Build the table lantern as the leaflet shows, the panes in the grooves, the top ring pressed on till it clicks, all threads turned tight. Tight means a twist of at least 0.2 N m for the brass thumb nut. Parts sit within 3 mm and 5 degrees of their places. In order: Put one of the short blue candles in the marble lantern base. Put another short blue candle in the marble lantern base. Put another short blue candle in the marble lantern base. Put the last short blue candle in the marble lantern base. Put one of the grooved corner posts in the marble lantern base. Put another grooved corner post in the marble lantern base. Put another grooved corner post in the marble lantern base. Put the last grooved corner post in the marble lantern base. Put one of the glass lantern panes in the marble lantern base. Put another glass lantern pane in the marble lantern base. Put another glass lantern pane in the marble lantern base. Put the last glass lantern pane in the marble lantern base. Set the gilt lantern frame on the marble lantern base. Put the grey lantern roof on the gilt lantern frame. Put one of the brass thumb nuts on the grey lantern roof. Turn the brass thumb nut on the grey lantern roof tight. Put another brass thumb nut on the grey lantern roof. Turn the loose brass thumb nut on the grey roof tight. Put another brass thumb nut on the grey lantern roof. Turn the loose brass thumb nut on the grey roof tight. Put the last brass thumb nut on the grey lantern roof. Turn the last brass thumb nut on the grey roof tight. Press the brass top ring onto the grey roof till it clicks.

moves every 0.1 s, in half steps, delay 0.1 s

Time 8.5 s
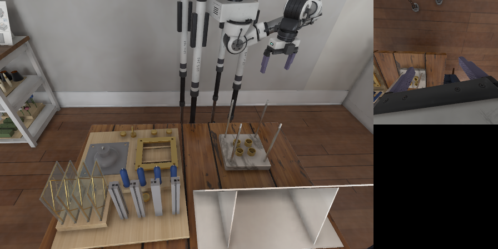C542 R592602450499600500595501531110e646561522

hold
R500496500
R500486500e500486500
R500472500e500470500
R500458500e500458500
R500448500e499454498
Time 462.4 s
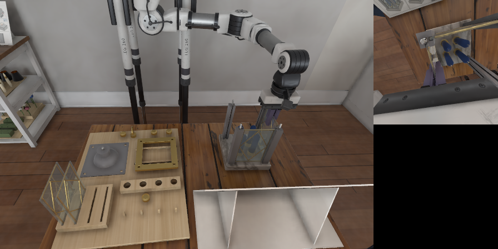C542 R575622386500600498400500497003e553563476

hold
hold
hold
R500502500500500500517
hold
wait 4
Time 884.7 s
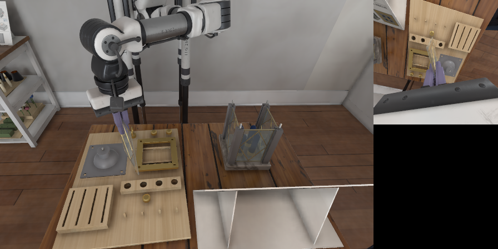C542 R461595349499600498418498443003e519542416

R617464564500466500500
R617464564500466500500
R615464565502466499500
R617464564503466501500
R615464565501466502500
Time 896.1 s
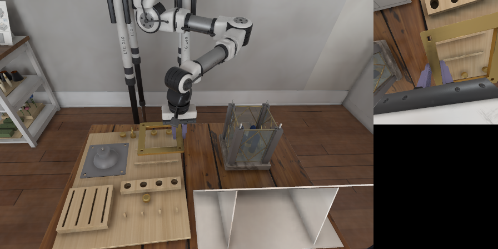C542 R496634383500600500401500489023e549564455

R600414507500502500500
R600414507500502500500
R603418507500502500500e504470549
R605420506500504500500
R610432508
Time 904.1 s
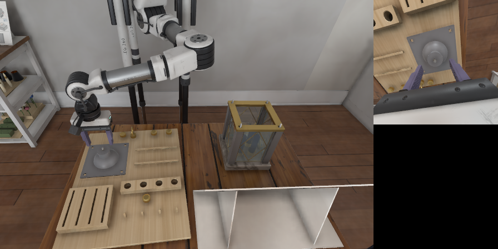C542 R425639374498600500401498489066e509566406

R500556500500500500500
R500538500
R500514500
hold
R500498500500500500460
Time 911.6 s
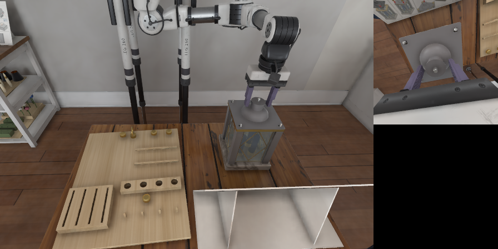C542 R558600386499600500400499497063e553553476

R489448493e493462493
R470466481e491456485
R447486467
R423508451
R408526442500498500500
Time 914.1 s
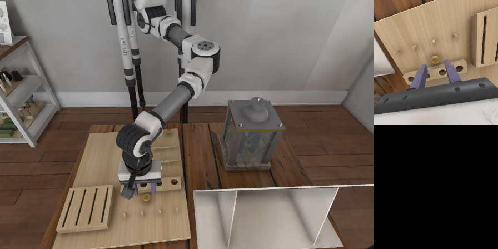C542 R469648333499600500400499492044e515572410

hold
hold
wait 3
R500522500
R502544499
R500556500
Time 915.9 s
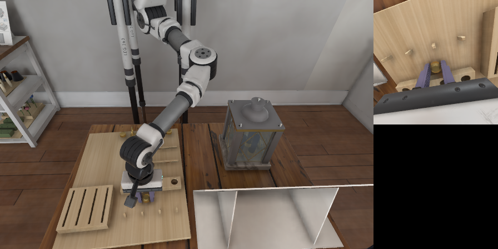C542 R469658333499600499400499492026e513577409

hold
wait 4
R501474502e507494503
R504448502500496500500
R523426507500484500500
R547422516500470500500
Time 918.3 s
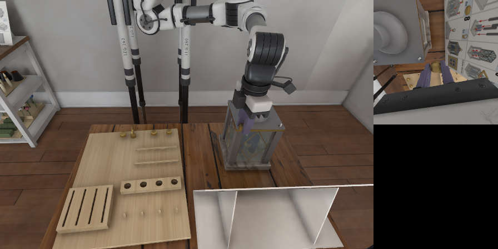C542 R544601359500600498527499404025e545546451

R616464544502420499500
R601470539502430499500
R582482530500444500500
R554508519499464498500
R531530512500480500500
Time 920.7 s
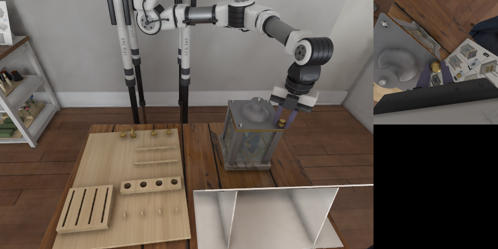C542 R575607370501600498584498446025e549550458

R500506500502598499500
R500506500502624499500
R500506500500626500500
R500506500500626500500
R500506500502628499500
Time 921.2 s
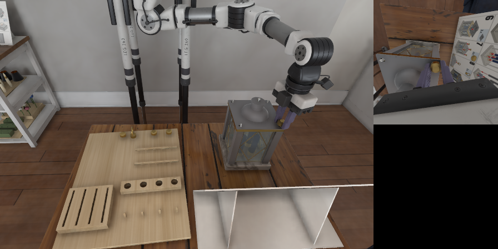C542 R575607370500600498525498403025e549551458

R500506500501628497500
R498506501500628500500
R498506501500626500500
R498506501502626499500
R500506500502628499500
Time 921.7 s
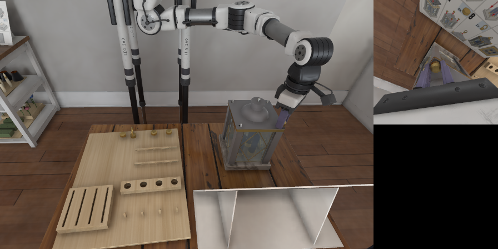C542 R575607370501600498425499433025e549552458

R500506500502628499500
R500506500502628499500
R501506502502626499500
R501506502502626499500
R500506500502626499500
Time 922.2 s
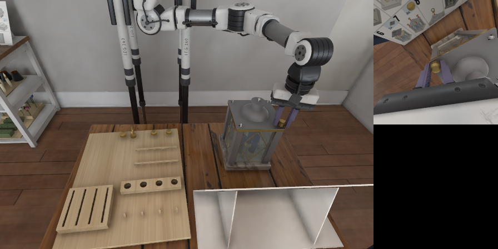C542 R575607370500600498407501536025e549554458

R500506500501628497500
R500506500501628497500e502514499
R500506500500628500500
R500506500500626500500
R499506503502626499500
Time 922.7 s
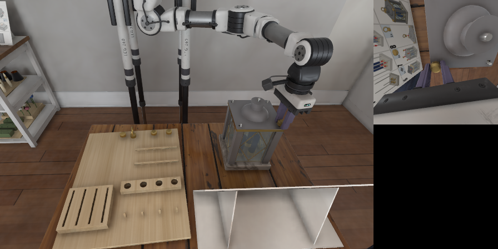C542 R575608370501600498490502600025e549556458

R501506502502628499500
R499506503502628499500
R501506502502620499500
R501506502502578499500
R501506502502532499500
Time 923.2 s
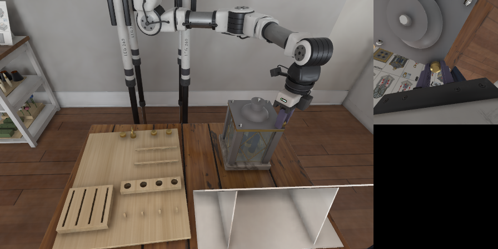C542 R575608370500600497583501555025e550556458

hold
R499506503502502499500
hold
hold
R501506502503500501510
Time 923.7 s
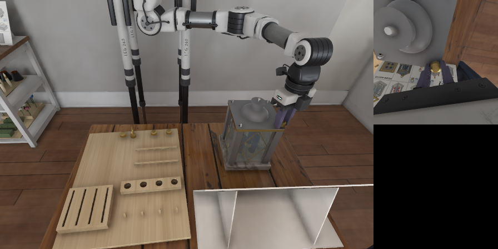C542 R575608370501600497590501543025e550556458

R501506502503500501509
hold
R500504500500500500500
R500498500500474500500
R500494500500426500500
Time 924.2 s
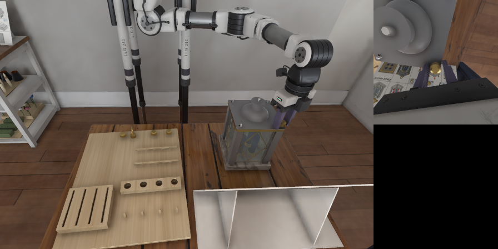C542 R575609370500600498590500543034e549557458

R500494500500390500500
R499496498500376500500
R500500500498374501500
R500500500498374501500
R500502500498374501500
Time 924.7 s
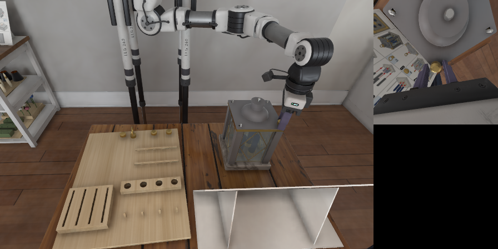C542 R575608370501600498526502597034e549555458

R500500500501374502500
R500500500501374502500
R500500500500374500500
R500500500498374501500e502504503
R500500500498374501500
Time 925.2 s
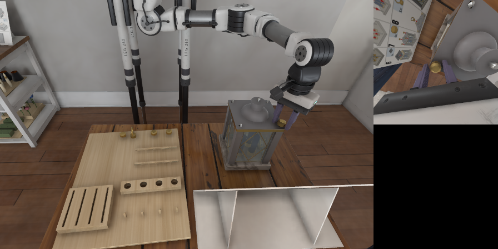C542 R575608370500600499425501566034e549554458

R500500500500374500500
R500502500500374500500
R499500498500374500500
R500500500498374501500
R500498500498374501500
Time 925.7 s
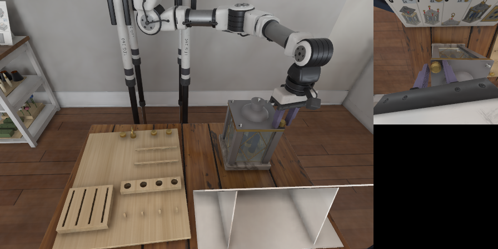C542 R575608370501600498407500463034e549554458

R501500502500374500500
R500500500501374502500
R499500498498374501500
R500500500498374501500
R500500500500374500500
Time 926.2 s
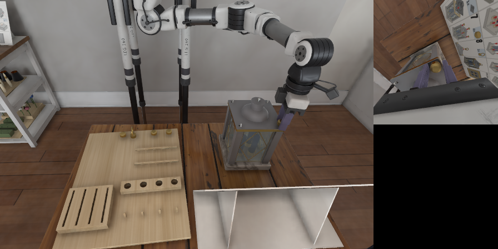C542 R575608370500600498491498400034e549552458

R500500500501374502500
R499500498501374502500
R500500500498374501500
R500500500500374500500
R501500502500400500467
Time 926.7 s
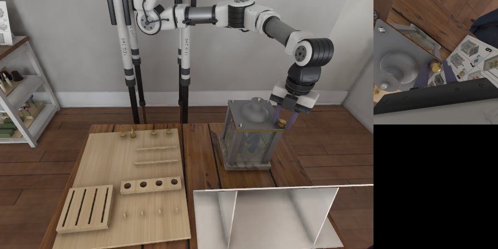C542 R575608370500600498585499447034e549550458

R500500500500448500500
hold
hold
R500500500500500500500
hold
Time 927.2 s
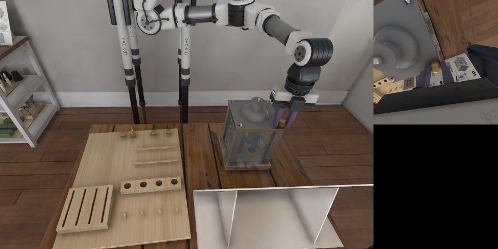C542 R575608370501600498599499490026e548548458

R500500500500526500500
R500500500500574500500
R500500500500610500500
R500500500500624500500
R500500500502626499500
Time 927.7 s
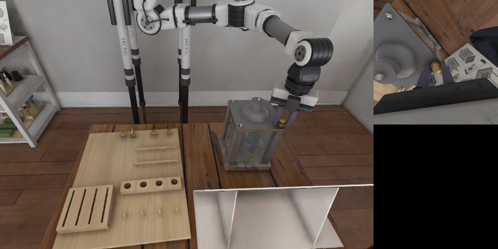C542 R575608370500600498586499449025e549549458

R500500500502626499500
R500500500500626500500
R500500500500626500500
R500500500499626498500
R500500500499626498500e503512501
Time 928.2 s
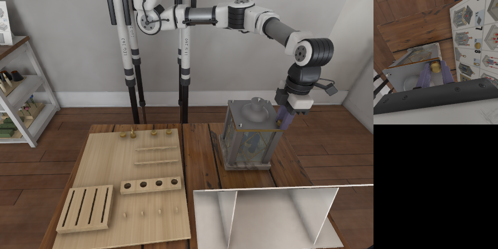C542 R575608370500600498494498400025e549551458

R500500500500626500500
R500500500500626500500
R500500500501626497500
R500500500501626497500
R500500500502626499500
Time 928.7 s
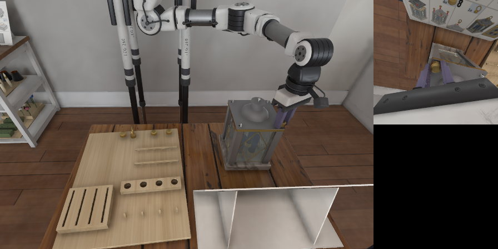C542 R575608370500600498408500461025e549553458

R500500500502626499500
R500500500500626500500
R500500500500628500500
R500500500499628498500
R500500500499626498500
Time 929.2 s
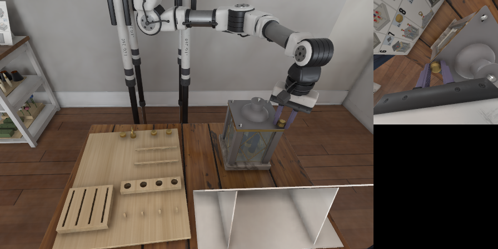C542 R575608370500600498424501564025e549554458

R500500500501626497500
R500500500501626497500
R500500500500626500500
R500500500500626500500
R500500500502626499500
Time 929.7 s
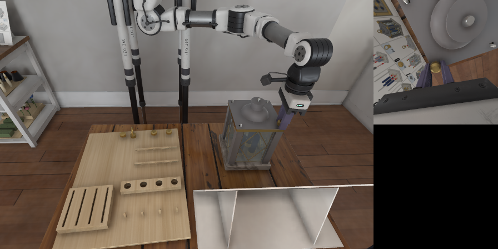C542 R575608370500600498523502597025e549555458

R500500500501626497500
R500500500500600500500
R500500500500554500500
hold
hold
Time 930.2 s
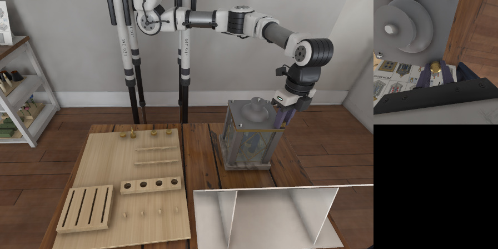C542 R575608370500600498590501543025e549556458

hold
R500500500500500500510
R500500500500500500508
hold
hold
hold
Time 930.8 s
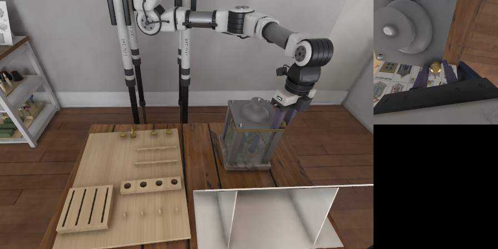C542 R575608370500600498591501542033e549556458

hold
R500500500500472500500e501506497
R500500500500426500500
R500500500500390500500
R500500500500376500500
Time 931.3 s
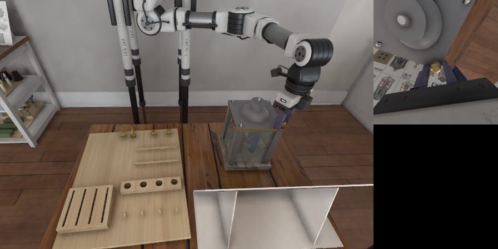C542 R575608370500600498572501569033e549557458

R500500500500374500500
R500500500498374501500
R500500500498374501500
R501500502499374503500
R500500500499374503500
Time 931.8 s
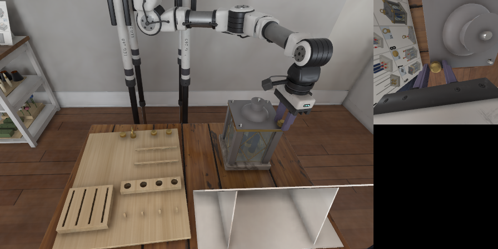C542 R575608370501600498471502596033e549555458

R500500500500374500500
R500500500500374500500
R500500500500374500500
R500500500498374501500
R500500500498374501500
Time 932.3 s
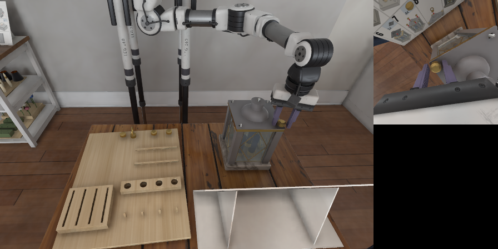C542 R575608370501600498402501517033e549554458

R500500500498374501500
R500500500500374500500e500500500
R500500500501374502500
R499500498499374503500
R500500500500374500500
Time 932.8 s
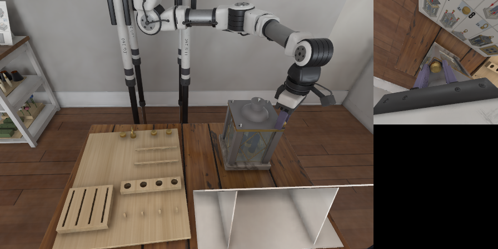C542 R575608370500600498440499420033e549553458

R500500500500374500500
R500500500500374500500
R500500500498374501500
R500500500500374500500
R500500500500374500500
